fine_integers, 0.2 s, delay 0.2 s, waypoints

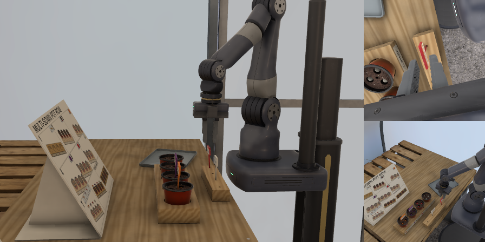R 267 136 133, 1 0 -100, -100 2 -1, 20. Base. Camera 501 1541 447, -10 -98 -18, -100 10 2
26723,13587,13325,-21958,22350,-51,1980,0,0,0

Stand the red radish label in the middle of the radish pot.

26697,13661,10215,-22250,22630,514,1980,25,-45,4
